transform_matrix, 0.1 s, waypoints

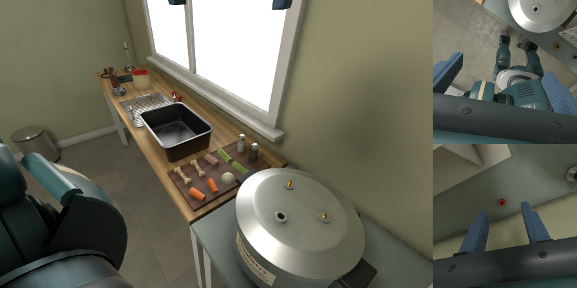R 515 -265 1047, -1 1 -100, 50 87 0, 44. L 302 180 1419, 0 0 -100, 0 -100 0, 110. Base. Head 35 38. Camera 100 49 1421, 65 45 -61, 57 -82 0
right matrix: -0.867 0.498 -0.006 0.515 0.498 0.867 0.008 -0.265 0.009 0.004 -1.000 1.047; gripper: 0.044
left matrix: 1.000 0.001 0.001 0.302 0.001 -1.000 -0.001 0.180 0.001 0.001 -1.000 1.419; gripper: 0.110
base: 0.000 0.000 0.000
head: 0.603 0.662

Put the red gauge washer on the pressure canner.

right matrix: -0.797 0.604 0.001 0.542 0.604 0.797 0.009 -0.305 0.005 0.007 -1.000 0.958
left matrix: 1.000 0.001 0.000 0.302 0.001 -1.000 -0.001 0.181 0.000 0.001 -1.000 1.419
head: 0.591 0.656
